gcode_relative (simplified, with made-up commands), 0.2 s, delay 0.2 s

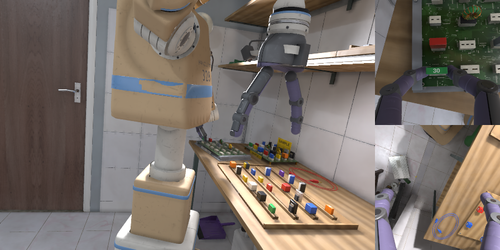R 241 -341 1140, 0 0 -100, 77 64 0, 126, tips 0 -74 146, 0 74 147. L 68 683 850, 43 28 -86, 54 -84 0, 22, tips 0 19 145, 0 -20 146. Base. Camera 158 -745 1204, -14 97 -19, 98 16 11

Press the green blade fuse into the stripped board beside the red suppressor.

T1 G91 G1 X0.2 Y0.4 Z0.1
T2 G91 G1 X0.4 Y-0.6 Z-0.2 A0.0 B0.0 C0.0 S6.7
